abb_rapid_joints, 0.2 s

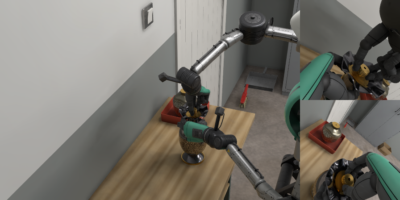R joints 101 8 -108 80 87 -109 159, 474 -49 234, 0 2 -100, 1 -100 -2, 20, tips 14 29 124, 23 64 125, 6 62 124, -10 43 55, -22 41 51. L joints 4 19 -35 112 -5 -25 99, 475 -45 189, 34 -89 -31, -94 -35 -2, 39, tips 15 -19 124, 24 -71 126, 7 -74 125, -10 -43 56, -22 -42 51. Torso joints 303. Base. Camera 37 1178 1094, 38 -76 -53, -91 -42 -5
T_ROB_R: MoveAbsJ [100.9,8.4,-107.9,80.5,87.3,-108.6,158.9], vmax, fine, tool0;
T_ROB_R: g_MoveTo 19.6;
T_ROB_R: Set_thumb [14.4,28.5,123.9];
T_ROB_R: Set_index [23.5,64.0,124.6];
T_ROB_R: Set_middle [6.0,62.2,124.4];
T_ROB_R: Set_ring [-10.0,43.3,55.5];
T_ROB_R: Set_little [-21.9,41.4,51.1];
T_ROB_L: MoveAbsJ [3.9,19.0,-35.5,111.8,-4.8,-25.4,98.9], vmax, fine, tool0;
T_ROB_L: g_MoveTo 38.8;
T_ROB_L: Set_thumb [14.9,-18.9,124.3];
T_ROB_L: Set_index [23.6,-71.5,125.5];
T_ROB_L: Set_middle [6.7,-73.9,124.9];
T_ROB_L: Set_ring [-10.3,-43.3,55.9];
T_ROB_L: Set_little [-22.1,-41.9,50.6];
Set_torso [303.2];
Set_base [0.0,0.0,0.0];

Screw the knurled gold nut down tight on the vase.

T_ROB_R: MoveAbsJ [102.6,3.5,-112.8,68.9,101.8,-109.0,170.3], vmax, fine, tool0;
T_ROB_R: g_MoveTo 4.4;
T_ROB_R: Set_thumb [17.5,41.8,120.1];
T_ROB_R: Set_index [23.3,59.2,123.7];
T_ROB_R: Set_middle [5.5,57.9,123.1];
T_ROB_R: Set_ring [-10.1,43.6,55.3];
T_ROB_R: Set_little [-21.1,40.6,51.7];
T_ROB_L: MoveAbsJ [4.0,18.9,-35.6,111.3,-4.8,-25.6,98.8], vmax, fine, tool0;
T_ROB_L: g_MoveTo 23.9;
T_ROB_L: Set_thumb [13.5,-47.9,116.3];
T_ROB_L: Set_index [22.2,-59.3,122.4];
T_ROB_L: Set_middle [5.7,-58.9,120.1];
T_ROB_L: Set_ring [-10.7,-42.8,55.7];
T_ROB_L: Set_little [-21.4,-41.1,51.3];
Set_base [-0.1,-0.2,0.0];
